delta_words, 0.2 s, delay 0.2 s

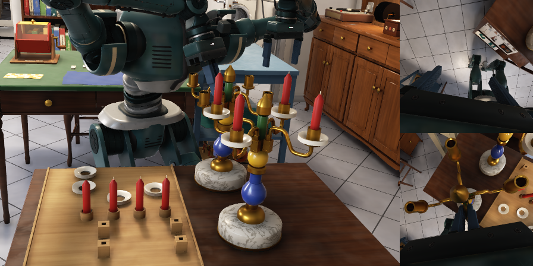R 62 303 1083, 35 90 -25, -57 0 -82, 7. L 268 290 1399, 0 100 0, -82 0 -57, 110. Base. Camera 543, 2 36 93, 100 -7 0

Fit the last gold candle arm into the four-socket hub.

R down 3 tipaway 0 open 13 L right 0 B500500500
